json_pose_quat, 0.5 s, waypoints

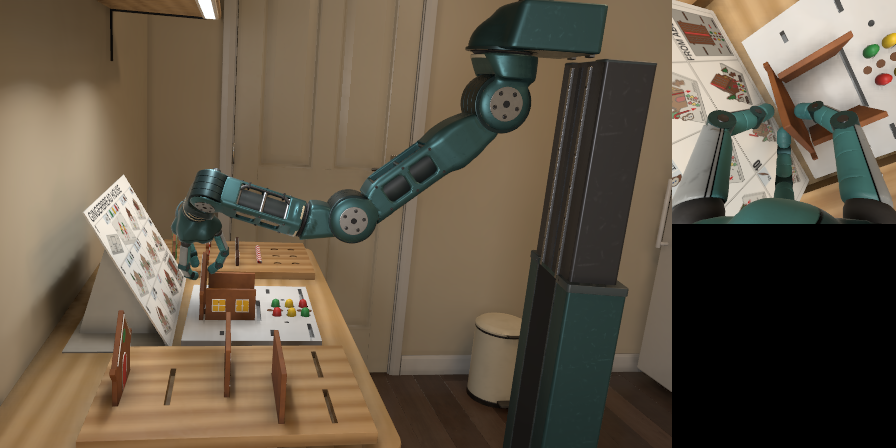R 641 -59 115, 1 -38 -92, -65 70 -30, 28, tips 0 -22 152, 20 12 153, -19 11 152. Base. Camera 350 1161 513, 1 -97 -22, -100 -3 7
{"arm": {"position": [0.641, -0.059, 0.115], "rotation": [0.062, 0.338, -0.920, 0.186], "gripper": 0.028, "thumb": [0.000, -0.022, 0.152], "index": [0.020, 0.012, 0.153], "middle": [-0.019, 0.011, 0.152]}, "base": [0.000, 0.000, 0.000]}

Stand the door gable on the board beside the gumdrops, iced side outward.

{"arm": {"position": [0.638, -0.049, 0.140], "gripper": 0.034, "thumb": [0.000, -0.025, 0.152], "index": [0.022, 0.012, 0.153], "middle": [-0.022, 0.013, 0.152]}}
